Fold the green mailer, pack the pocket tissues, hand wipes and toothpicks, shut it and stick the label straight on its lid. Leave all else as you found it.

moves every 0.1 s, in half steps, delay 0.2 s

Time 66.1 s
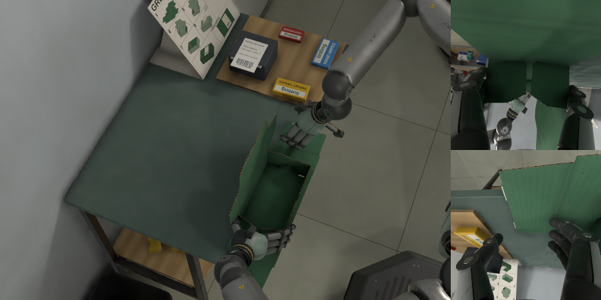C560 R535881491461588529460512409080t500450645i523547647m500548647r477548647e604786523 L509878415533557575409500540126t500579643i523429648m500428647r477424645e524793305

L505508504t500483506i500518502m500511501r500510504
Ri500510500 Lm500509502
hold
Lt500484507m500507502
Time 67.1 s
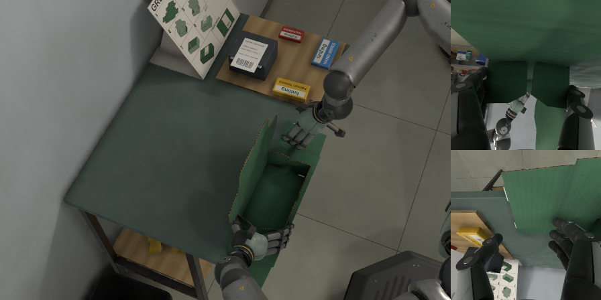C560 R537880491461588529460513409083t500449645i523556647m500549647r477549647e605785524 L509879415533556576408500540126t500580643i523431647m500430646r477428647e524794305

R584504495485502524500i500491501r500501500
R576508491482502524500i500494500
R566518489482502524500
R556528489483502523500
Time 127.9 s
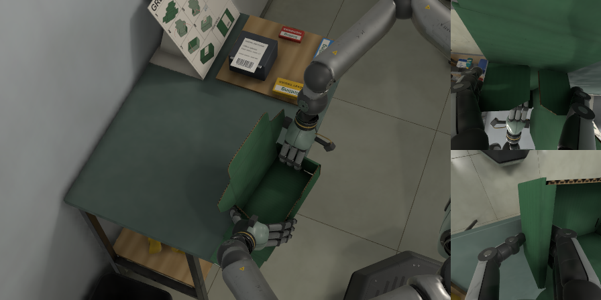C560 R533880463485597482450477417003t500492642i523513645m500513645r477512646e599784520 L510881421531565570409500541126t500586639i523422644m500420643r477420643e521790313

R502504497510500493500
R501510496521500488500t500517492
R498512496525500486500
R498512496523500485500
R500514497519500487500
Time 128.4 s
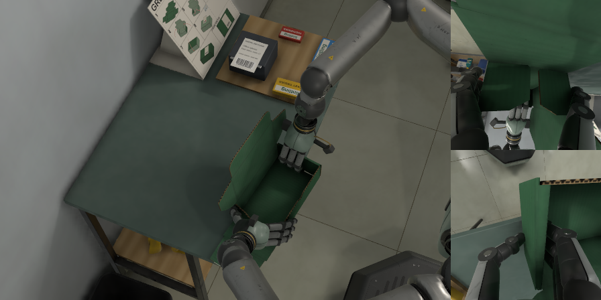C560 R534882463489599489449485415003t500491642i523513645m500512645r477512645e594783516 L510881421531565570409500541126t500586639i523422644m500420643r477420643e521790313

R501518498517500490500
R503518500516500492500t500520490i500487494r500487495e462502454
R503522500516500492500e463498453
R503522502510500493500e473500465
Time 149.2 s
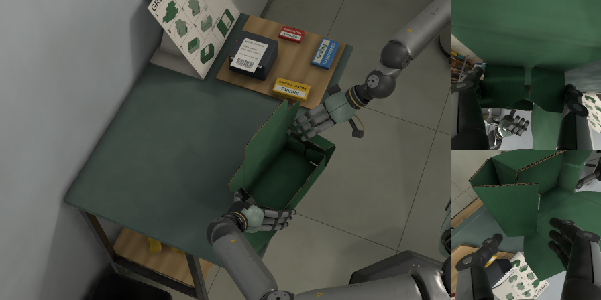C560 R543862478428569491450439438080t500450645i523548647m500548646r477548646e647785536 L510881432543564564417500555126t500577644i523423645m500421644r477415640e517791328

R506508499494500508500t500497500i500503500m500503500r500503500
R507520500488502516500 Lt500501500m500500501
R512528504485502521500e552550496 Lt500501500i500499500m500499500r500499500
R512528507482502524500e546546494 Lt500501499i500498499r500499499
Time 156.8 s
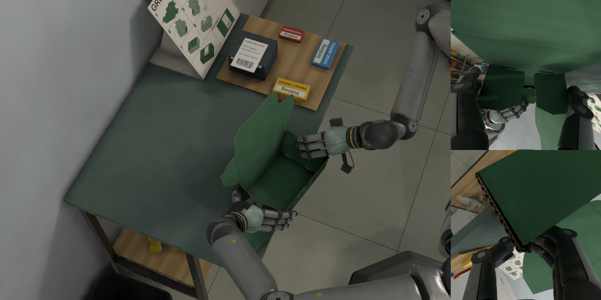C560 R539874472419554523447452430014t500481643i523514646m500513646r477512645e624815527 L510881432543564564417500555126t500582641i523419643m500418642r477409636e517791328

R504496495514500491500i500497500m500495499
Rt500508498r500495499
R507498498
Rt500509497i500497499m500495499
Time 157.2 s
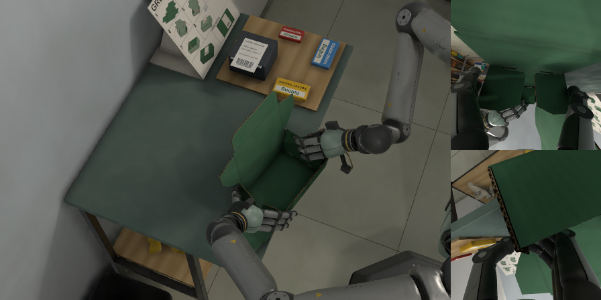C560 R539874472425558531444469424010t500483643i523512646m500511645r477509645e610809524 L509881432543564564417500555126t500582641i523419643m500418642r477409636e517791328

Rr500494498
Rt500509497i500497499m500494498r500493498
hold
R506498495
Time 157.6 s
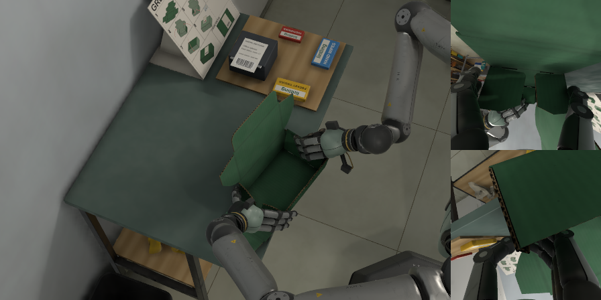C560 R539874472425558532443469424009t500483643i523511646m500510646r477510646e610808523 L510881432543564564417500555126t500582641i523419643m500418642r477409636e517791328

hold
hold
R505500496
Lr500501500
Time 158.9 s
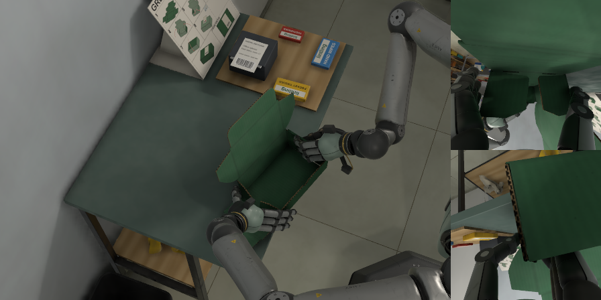C560 R540874472432561540441486420003t500487642i523506645m500507646r477507645e605806521 L510881432543564564417500555126t500586639i523417642m500417641r477415640e517791328

Rt500520490i500494498m500489495r500486493 Lt500499500
Rt500515494i500497500m500492497r500489495
L503498500
Rt500515493i500497499
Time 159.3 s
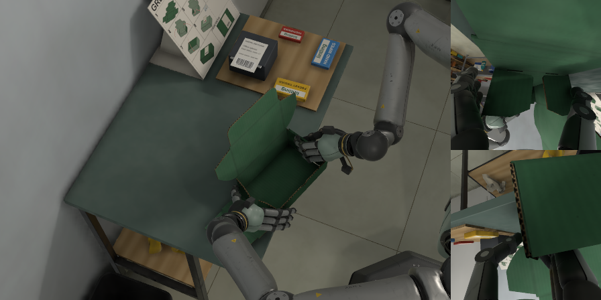C560 R540874472433561541440488421003t500487642i523507645m500507646r477507645e605806521 L510881432543564564417500555126t500586638i523417641m500417641r477416641e517791328

Lt500498501
hold
R501500498
L504498501t500498502
R503498500
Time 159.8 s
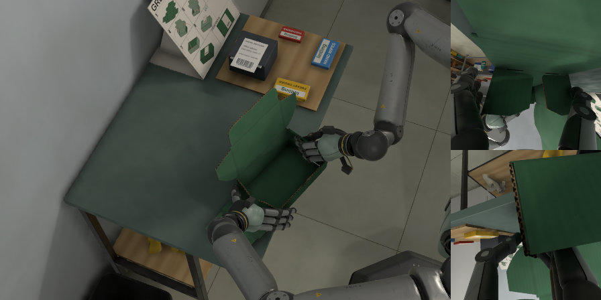C560 R540874472433561541441488421004t500486643i523507646m500508646r477507645e605806521 L510881432543564564417500555126t500586639i523417641m500417641r477417641e517791328

hold
Rt500517491m500491496r500488494
Rt500518491i500495498m500490496r500487494
Lt500497501
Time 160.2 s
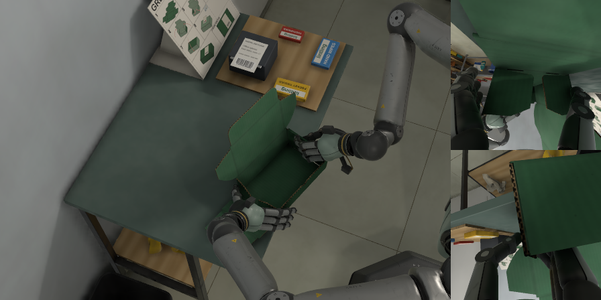C560 R540874473433561541440488421004t500486643i523507646m500508646r477507645e605807521 L510881432542564564416500555126t500586639i523417641m500417641r477417641e517791328

Rt500520490i500494498m500489495r500485493
R501498498499500502500t500518492i500496499m500490496r500487494 Lt500498501i500499499m500499500r500499499
R501498498494500505500t500516492m500491496e520514507 L503500500500504500500t500503497i500495496m500495497r500495496
R502498497490500507500t500515493i500498499m500492497r500488495e524516511 L503500500500506500500t500507494i500492494m500492495r500492494
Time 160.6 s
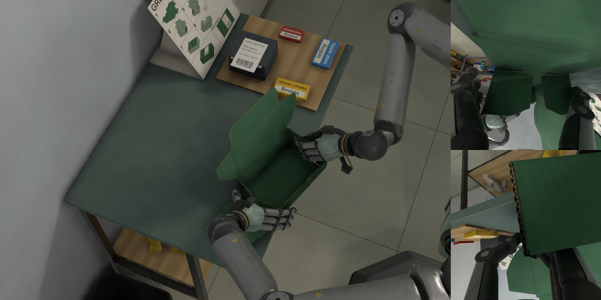C560 R540874473433561541440488421004t500486643i523507646m500507646r477507645e605806521 L510881433542564564416500555126t500585639i523417641m500417641r477417641e517791328

R504498498488500509500t500513495i500499500m500493498r500489496e526512512 L504500501500506500500t500511490i500489492m500489492r500489492
R504498498491500508500t500511495i500501500m500494497r500490495e526508509 L503500500500506500500t500514487i500488492m500488492r500488492
Rm500494497 L503500500500506500500t500513489r500491495
R502500497t500510496r500490495 L503500500500506500500t500506495i500495497m500495497
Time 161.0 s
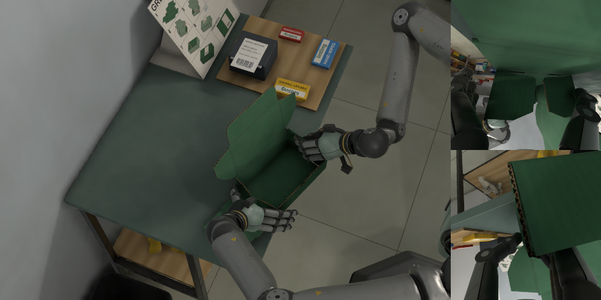C560 R539874472430561537441481421004t500486643i523507646m500508646r477507646e609808523 L511881433544564563418500557126t500591634i523410636m500410636r477410636e517791329

R502500497t500508497i500498499m500493497 L503500502t500501500r500498499
Rr500491496 L505500506499502502500
R504498498499500502500 L506500509499502502500t500498502
L507498508500502500500
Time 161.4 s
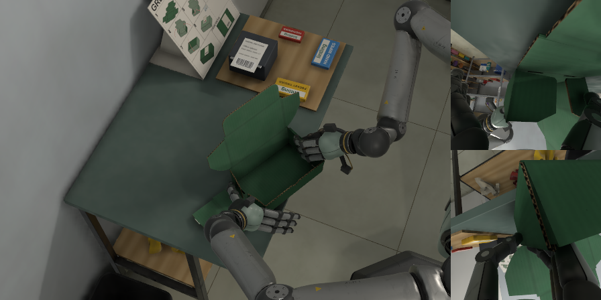C560 R539874472429560536442478422004t500487643i523509647m500509646r477507646e610807523 L511881433547564561420501560126t500601626i523401631m500402631r477401631e517791332

hold
Rt500507497
Lt500498502i500503502m500503502r500502501
Lt500495505i500507504m500507504r500506503
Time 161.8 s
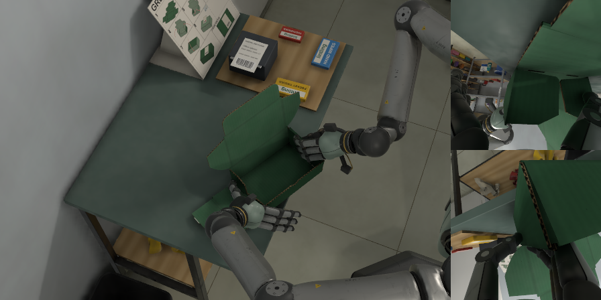C560 R539874472429560536442478422005t500487643i523509647m500509646r477507646e610807524 L512881434547564561421501561126t500600627i523401631m500401631r477401631e517791333

L503498500t500491507i500510506m500510506r500509505
R504498498500500500500 Lt500489510i500511508m500511508r500511507
Lt500488510i500511508m500511508r500511508
Lt500489508i500506504m500506504r500505504
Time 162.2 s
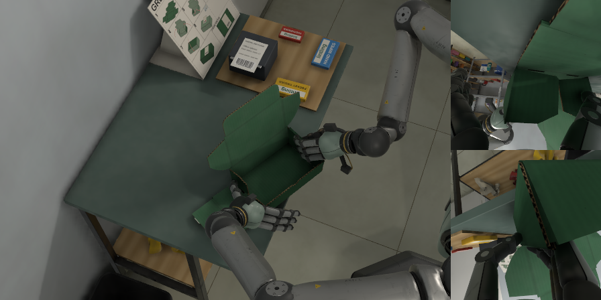C560 R539874472429560536442478422005t500486643i523509647m500508646r477507646e610807524 L512881434547564561421501561126t500597630i523407634m500407634r477407634e517791333

Lt500493505i500505503m500505503r500505504
Lt500495503r500503502
Lt500496503
L503498500500502500500t500495502
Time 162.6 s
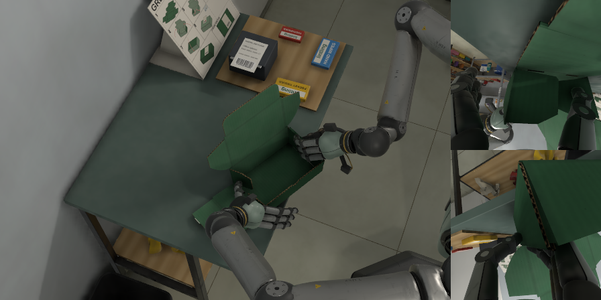C560 R539874472429560536442478422005t500486643i523509647m500508646r477507646e610808524 L512881434547564561421501561126t500587638i523416641m500417641r477415640e517791333

L504498498
hold
hold
L503496500
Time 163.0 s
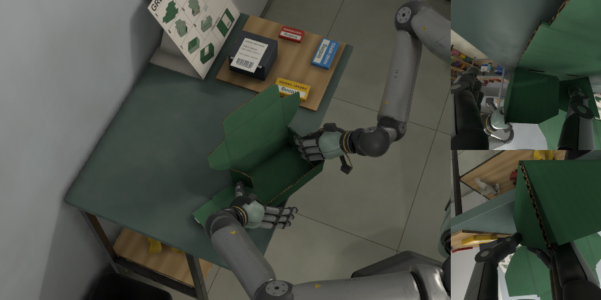C560 R539874472429560536442478422005t500486643i523509647m500508646r477507646e610808524 L512881434548564560421501561126t500583641i523418642m500418642r477417642e517791333

L504496498
hold
Lt500501500
hold
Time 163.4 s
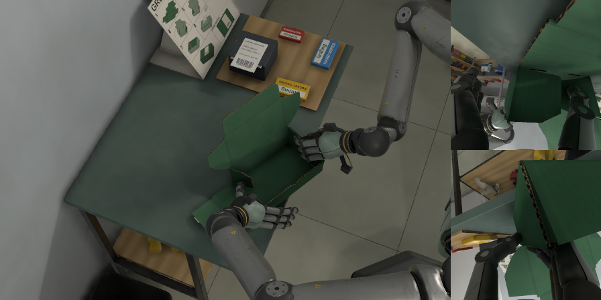C560 R539874472429560536442478422005t500486643i523509647m500508646r477507646e610808524 L512881434548564560421501562126t500582641i523418642m500418642r477417642e517791333

hold
hold
hold
R505502496502500501500t500514494i500495498m500490496r500488494
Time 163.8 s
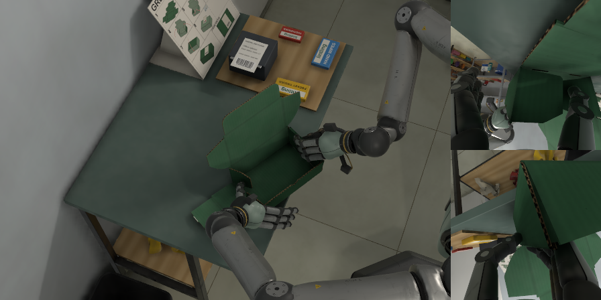C560 R539874472429560536442478422005t500486643i523509647m500508646r477507646e610808524 L512881434548564560421501562126t500583640i523418642m500418642r477417642e517791333

R505504496503500502500t500523488i500490496m500485493r500483491 Lt500501500
R504504495504500505500i500489496
R504504495504500505500m500485493r500482491
R502504497506500505500e466468482
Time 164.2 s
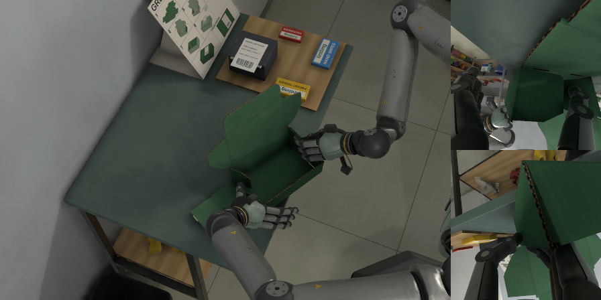C560 R539875472428559537442478422003t500487643i523508646m500508646r477507645e607804523 L512881434548564560421501562126t500584640i523418642m500418642r477417642e517791333

R504506498506500505500e470472483 Lt500499500
R506506499506500505500e478478486
R506506499505500504500e490490493
Re502504501 Lt500499500
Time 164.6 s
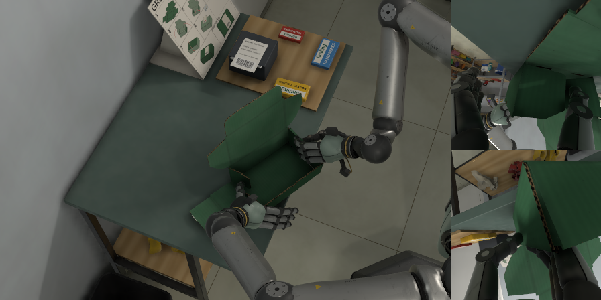C560 R539875472426554540443479421003t500487642i523508647m500508646r477506646e597794518 L512881434548564560421501562126t500584640i523418642m500418642r477417642e517791333

hold
hold
hold
R504508498
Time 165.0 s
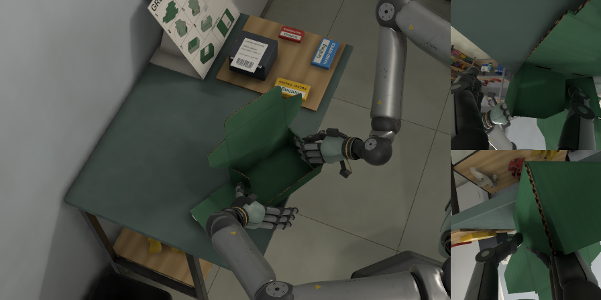C560 R539875472425552541443480421003t500488642i523508647m500508646r477507646e595791516 L512881434548564560421501562126t500583640i523418642m500418642r477417642e517791333

R503510500500500497500e524528515
R504512501e529528519
R504516501498498499500
R504518501
R504520498i500485493r500486494
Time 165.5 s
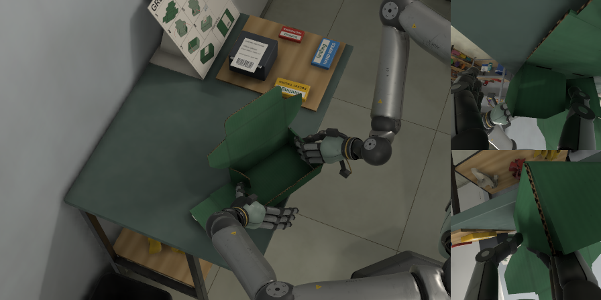C560 R539875472425553541442480421003t500488642i523508647m500508646r477507646e598794518 L513881434548564560421501562126t500583640i523418642m500418642r477417642e517791333

R504522498e514522505
R504524501e514522508
Re508516503
Lt500500501
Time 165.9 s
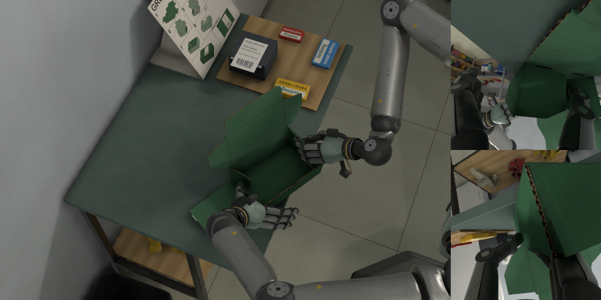C560 R539876472425552541443480421003t500488642i523508647m500508646r477507646e598794519 L513881434548564560421501562126t500583640i523418642m500418642r477417642e517791333

hold
hold
R504516498 L489490484t500501500m500499500
R504510498 L477482468t500504497i500496497m500496497r500496497
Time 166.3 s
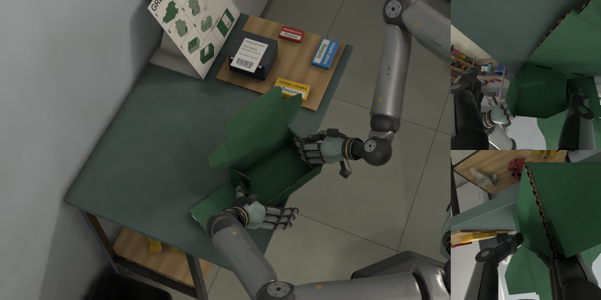C560 R539876472425552541443479421003t500488642i523508647m500508646r477508646e599794519 L513881434548564560421501562126t500584640i523418642m500418642r477417642e517791333

R504504498500500500500 L474482458501498498500t500507494i500493494m500493494r500493494
R504500498 L479484455501496498500t500510491i500489492m500490492r500490492
R501498498e511508506 L484486451500492500500t500512490i500488492m500487492r500488492
R500500497501498498500e519518511 L488488449500490500500t500513489i500487492m500486492r500487492
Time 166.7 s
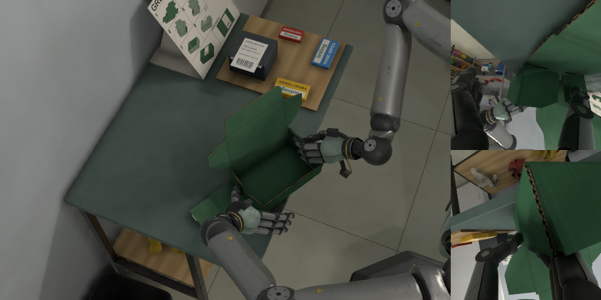C560 R539875472425552541443479421003t500488642i523508647m500508647r477507646e599794519 L509878428547564561421501561126t500586639i523415640m500415640r477415640e517789329

R500500497502496497500t500520490i500487494m500486494r500487494e522520511 L490492450500490500500t500510491i500490494m500490494r500489494
R497500498502494497500t500514494i500490496m500489496r500490496e526520512 L488492449500490500500m500495496
R494500495504492495500t500516493i500489495m500488495r500490495e529526514 L487492451500492500500i500497498
R491500496505492494500t500519491i500487494m500487494r500489495e532534514 L488494452500492500500
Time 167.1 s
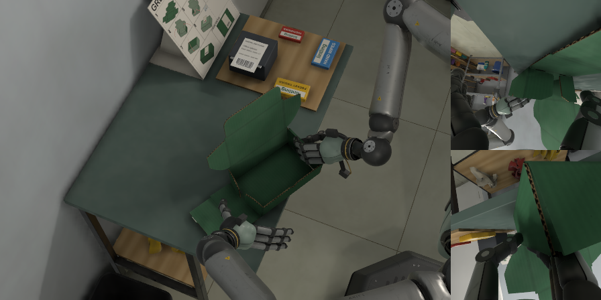C560 R539875472425553541443481420003t500488642i523508647m500508647r477507646e601796521 L505876417543564564417501555126t500599628i523401631m500399630r477400630e519787318

R489500494506490492500t500522489i500486493m500486493r500487494e533540512 L492494457499490502500
R489502494506490492500t500523488i500485493m500485493 L497496468499490502500
R489502494508488493500i500485492 L505500486500492500500
R488502496508488493500 L512506504500492500500
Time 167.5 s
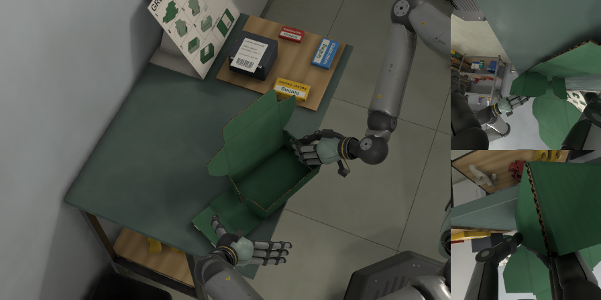C560 R536875471425555538447486416003t500487643i523508647m500508647r477506646e607802523 L502875407538564567413500549126t500602625i523398628m500399630r477397629e522786308

R485502497508488493500 L515508513500492500500
R490502497508490493500 L517506515500492500500
R491502496508490493500 L518508513500492500500
R491502496508492496500t500523487i500484492m500486493r500490495 L518508513500494500500
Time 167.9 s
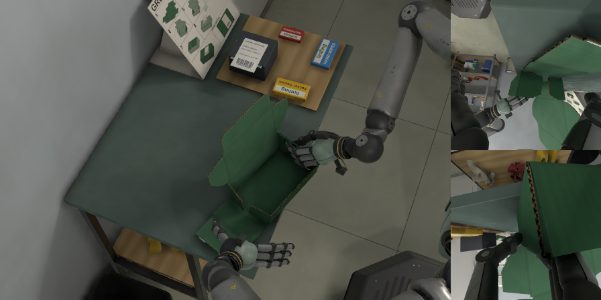C560 R533875469425556535454493412003t500487643i523509647m500508646r477505646e613810525 L503876407534564569410500544126t500602625i523398628m500399630r477397629e524787305

R492502497507492498500 L517508515500494500500
R494502498505494496500 L517506515500492500500
L511504508
R503502500t500524487m500487494r500491496
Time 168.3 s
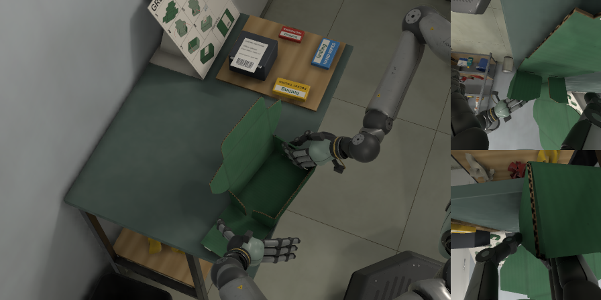C560 R530875469425557533459499409003t500487643i523509647m500507646r477505645e616814525 L507878410530564571408501539126t500602625i523398628m500399630r477397629e524789304

hold
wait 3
L500500500
hold
Rt500524486r500492497
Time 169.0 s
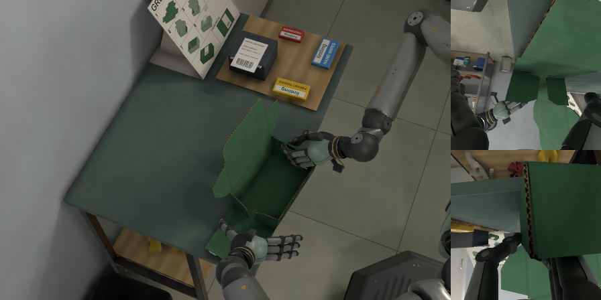C560 R530875468425557533460499409003t500487643i523509646m500507646r477505645e618816524 L508878411529564571407501537126t500602625i523398628m500399630r477397629e525789303

hold
hold
R504502498489492502500t500520490i500487494m500490495r500495498 L495500504500504500500
R503500500475486504500t500516492i500489495m500492496r500497499 L484500508500508500500
R506500505470486503500t500514494i500490496m500493497r500498500e604550507 L482500511500510500500
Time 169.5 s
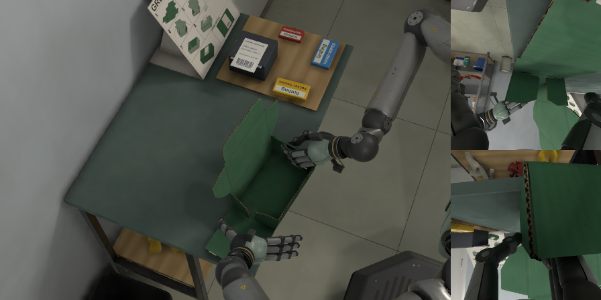C560 R530875468425558532460498408003t500487643i523509646m500507646r477505645e618816524 L507879411529564571407501537126t500602625i523398628m500399630r477397629e525790303

R506502505474488498500t500512495i500492497m500493498e568522505 L483498510500508500500
R503504500477492491500t500510496i500493497m500493498e522504501 L485500507500506500500
R501506498483498483500t500507497i500495498m500495498r500496498 L486500505500506500500
R500506500487500478500t500508497m500494498r500495498e458496496 L486500505500506500500
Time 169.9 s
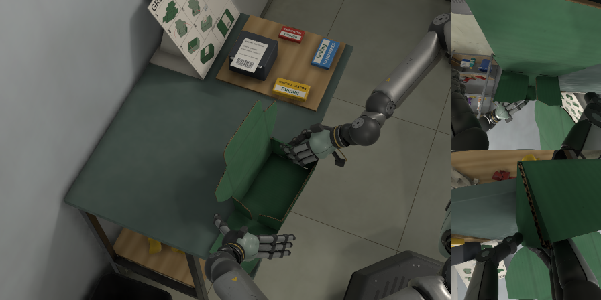C560 R530875468422562513469480407004t500487643i523508647m500509647r477509647e635824526 L503879413533564569410501543126t500602625i523398628m500399630r477397629e522789309

R502508501485500474500 L484500505502506501500
R500510503483502470500t500507498 L484500508502508501500
R502512501484504468500e436478490 L487500511500506500500
R500512500485504467500e434470491 L494500511499504502500
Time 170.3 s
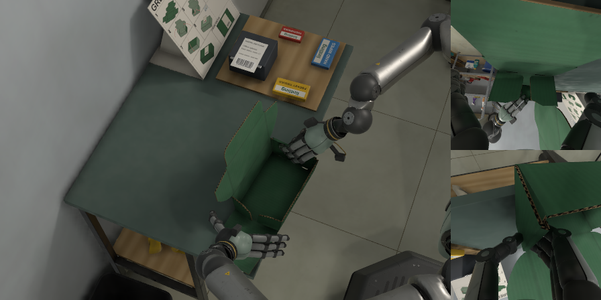C560 R530875469433574505466475409004t500488642i523509647m500509647r477510647e630823526 L500879414537564568412500547126t500602625i523398628m500399630r477397629e521790314

R500512500487504463500e432468487 L503500510
R500514500490504463500e432464485 L507500510
R500514500492504464500t500505498m500493497r500492497e435458484 L507502510500500500500
R500514500492504464500e437458481 L507502510
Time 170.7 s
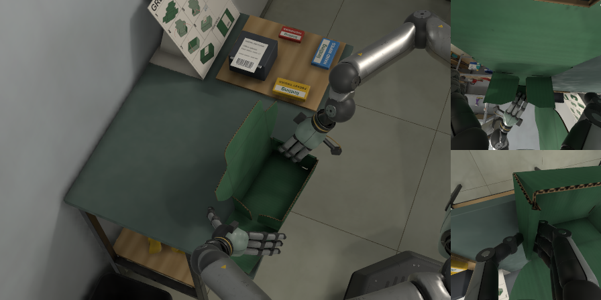C560 R530877469453588498457475413004t500488642i523509647m500510647r477510648e617817524 L499880416538564567413500550126t500602625i523398628m500399630r477397629e519790318

R500516500499506464500e431460472 L507502510
R501518498505506464500e424458461 L509502512
R500520497509504464500e420440456 L509502512
R498518499509502467500e422434450 L509502512
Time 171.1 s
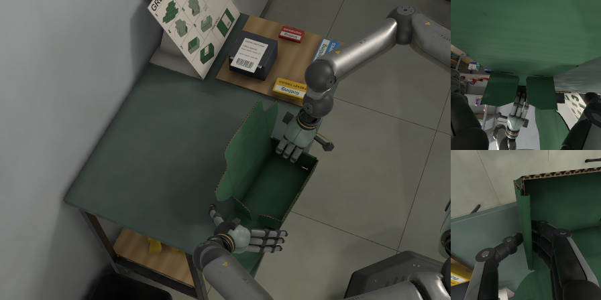C560 R530879469476597497449485415004t500488642i523509647m500509647r477510647e603808520 L500880418538564567413500550126t500602625i523398628m500399630r477397629e519790319

R499512502508502479500i500496499m500495498r500494498e448458462
hold
hold
hold
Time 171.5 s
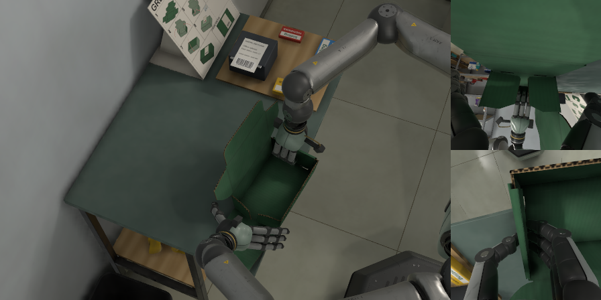C560 R530881468496600503446500416005t500487643i523508646m500509646r477509647e589796511 L501881420538564567413500550126t500602625i523398628m500399630r477397629e519791320

hold
hold
L508500509e499496512
L517502517
L519502521
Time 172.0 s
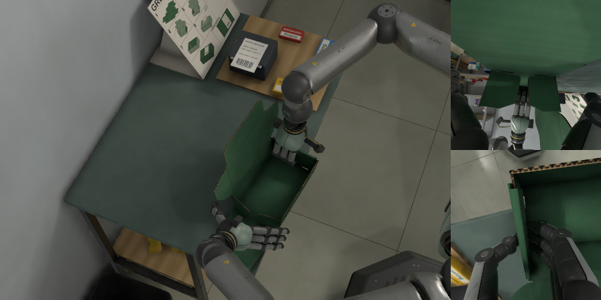C560 R530881468496600503446500416005t500487643i523508647m500509646r477509647e589796511 L501881420538564567413500550126t500602625i523398628m500399630r477397629e519791320

L519502521
L519500521
L517500520t500499501i500502501m500502501r500502501
L511498513t500495505i500506504m500506504r500507504
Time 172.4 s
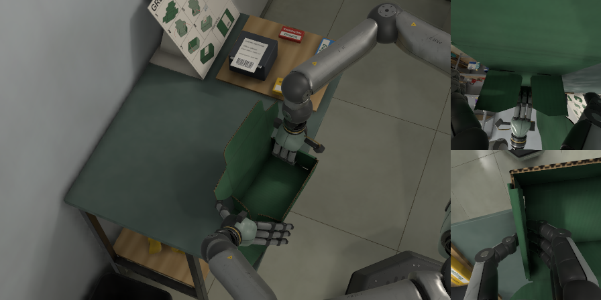C560 R530881468496600503446500416005t500487643i523508647m500509646r477509647e589795511 L505882424538564567413500550126t500602625i523398628m500399630r477397629e518791322

L504498505500498500500t500492508i500510506m500509506r500501500
L502498501t500489510i500511507m500511507
Lt500488510i500512508m500512508
Lt500488509i500511508m500510506
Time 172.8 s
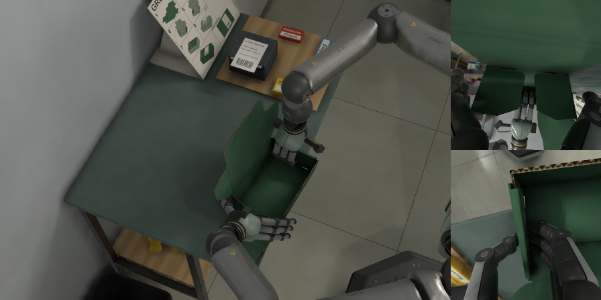C560 R530881468496600503446500416005t500487643i523508647m500509646r477509647e589795511 L507882427538564567413500549126t500599628i523403632m500404633r477401631e518792323

L502496501t500488508i500511507m500509506
Lt500487508i500511507m500510506
Lt500496502i500511505m500499499
L504498501500498500500i500501500m500502501r500502501
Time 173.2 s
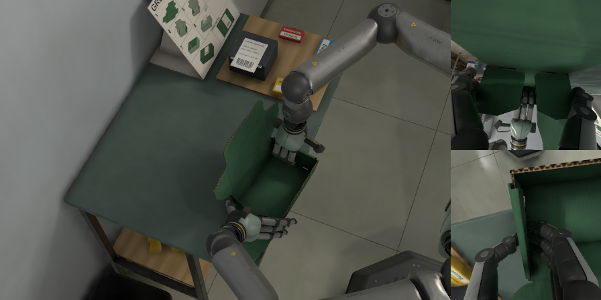C560 R530881468496600503446500416005t500487643i523508647m500509646r477509647e589795511 L507881427538564567413500549126t500586638i523416641m500416641r477399630e518792322

Lt500494502i500500499m500504501r500504502
Lt500489505i500501500m500508504r500505504
Ri500497499m500496499
L503496502t500484507i500509504m500513506r500510505
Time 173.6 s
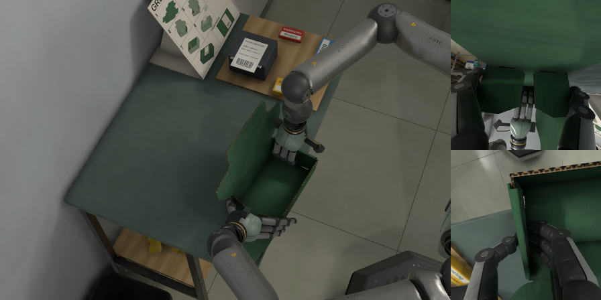C560 R530881468496600503446500416005t500486643i523508647m500509646r477509647e589795511 L507881427537564567412500548126t500583640i523423644m500417641r477402631e518792322

Lt500485507i500510505m500514507r500511506
Lt500486506i500509504
Lt500486505i500511503r500506503
Lt500486505i500510503r500504502
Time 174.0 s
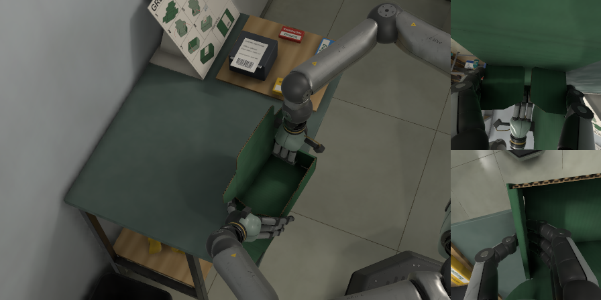C560 R530881468496600503446500416005t500486643i523508647m500509647r477509647e589795511 L506881426537564568412500548126t500576644i523426646m500424645r477411637e519791321

Lt500487505m500511504
R502508501499500502500t500510496i500496499m500494498r500492497 L505500504i500510503
R503508502491498506500t500518491i500492496m500490496r500487494e517502515
R502508504486496509500t500525486i500488494m500486494r500483492e530496527
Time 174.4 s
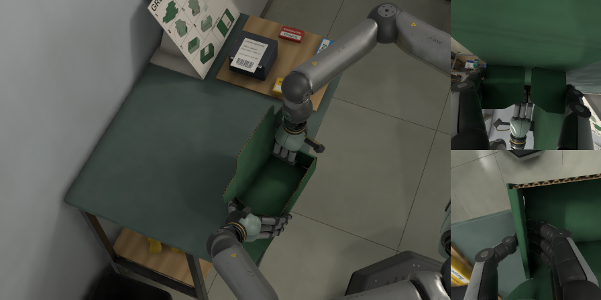C560 R530881468496600503446500416005t500486643i523508647m500509647r477509647e589795511 L506881426537564568412500548126t500576644i523427646m500424645r477417640e519791321

R502508504490496507500e519492519
Ri500488495m500486494e504498505
Li500511504m500509504
hold
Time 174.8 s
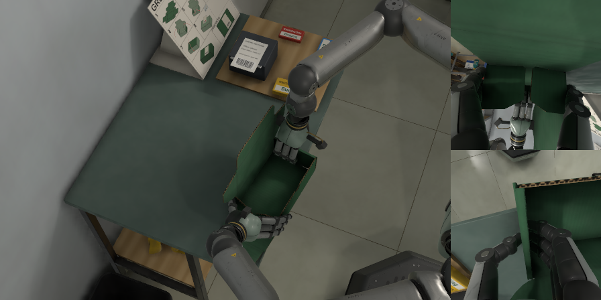C560 R530881469491600495448492415003t500488642i523508646m500509646r477509647e593794515 L507881426537564568412500548126t500577644i523427647m500424645r477417640e519792321

R500510497503500500500
R500512497508500496500e475492479
R500516497509498494500e472486474
R498518499510498493500e470486473
